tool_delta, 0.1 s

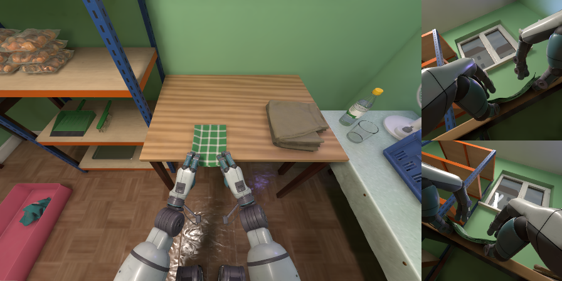R 47 589 312, -35 35 87, -13 -94 32, 25, tips 22 33 153, 30 77 155, 6 80 154. L -66 590 314, 24 34 91, -10 94 -32, 26, tips 22 -33 153, 30 -82 154, 6 -77 154. Base. Head 0 54. Camera 1381, 0 81 58, 100 0 0

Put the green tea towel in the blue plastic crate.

R500497500500500500492t499504500i500495500m500496500 L500503500500500500493t500496500i500503500m500505500 B500500500
